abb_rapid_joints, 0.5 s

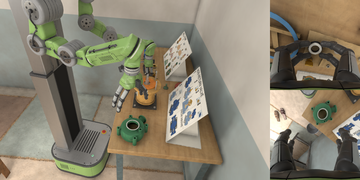R joints 13 -20 94 41 114 155 52, 478 -290 306, 0 0 -100, 65 76 0, 126, tips 18 -74 147, 18 74 147, -18 74 147, -18 -74 147. L joints 25 -7 50 35 152 94 61, 460 375 19, 1 1 -100, -40 92 0, 23, tips 18 20 131, 18 -19 131, -18 -18 130, -18 19 131. Torso joints 822. Base. Camera 606 -866 836, -15 77 -62, 97 23 5
T_ROB_R: MoveAbsJ [13.1,-19.7,94.1,41.1,114.2,154.6,51.5], vmax, fine, tool0;
T_ROB_R: g_MoveTo 126.1;
T_ROB_R: Set_thumb [18.4,-73.9,146.7];
T_ROB_R: Set_index [18.4,73.7,146.7];
T_ROB_R: Set_middle [-18.4,73.7,146.7];
T_ROB_R: Set_ring [-18.4,-73.7,146.7];
T_ROB_L: MoveAbsJ [25.1,-6.6,50.3,35.3,151.9,93.7,60.6], vmax, fine, tool0;
T_ROB_L: g_MoveTo 23.1;
T_ROB_L: Set_thumb [18.5,20.2,130.7];
T_ROB_L: Set_index [18.4,-18.8,130.8];
T_ROB_L: Set_middle [-18.4,-17.7,130.4];
T_ROB_L: Set_ring [-18.4,19.0,130.6];
Set_torso [822.3];
Set_base [0.0,0.0,0.0];

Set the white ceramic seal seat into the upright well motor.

T_ROB_R: Set_index [18.4,73.6,146.7];
T_ROB_R: Set_middle [-18.4,73.6,146.7];
T_ROB_R: Set_ring [-18.4,-73.6,146.7];
T_ROB_L: MoveAbsJ [19.1,-14.1,62.9,40.9,145.4,108.3,57.9], vmax, fine, tool0;
T_ROB_L: g_MoveTo 8.1;
T_ROB_L: Set_thumb [18.4,15.6,128.3];
T_ROB_L: Set_index [18.4,-9.5,126.9];
T_ROB_L: Set_middle [-18.4,-9.4,126.4];
T_ROB_L: Set_ring [-18.4,9.7,126.6];
